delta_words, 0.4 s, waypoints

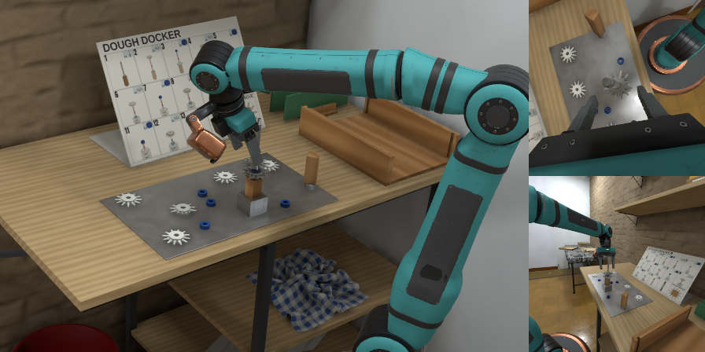R 32 846 1667, 34 91 22, 55 0 -84, 70. Camera 1820, 4 48 88, 100 -8 0

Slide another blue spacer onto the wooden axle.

R left 28 down 16 near 3 cw 18 close 35
